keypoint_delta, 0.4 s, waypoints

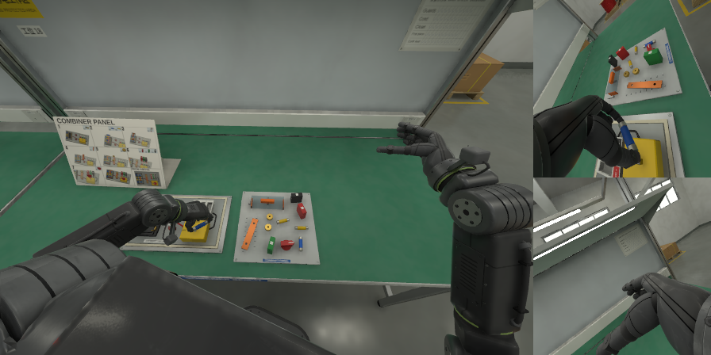R 280 267 336, -66 25 71, 72 -9 69, 81, tips 13 -10 103, 18 89 104, 3 90 105, -11 90 102, -24 88 86. L -215 579 277, -16 99 -1, -80 -14 -59, 32, tips 12 -8 105, 12 -67 105, 5 -38 53, -9 -35 47, -18 -35 42. Base. Camera 1549, 0 77 64, 100 0 0

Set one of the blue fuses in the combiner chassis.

R500500500 L326513504529507559517496511t500487499i502512499m500500501r500500500l500500500 B500500500
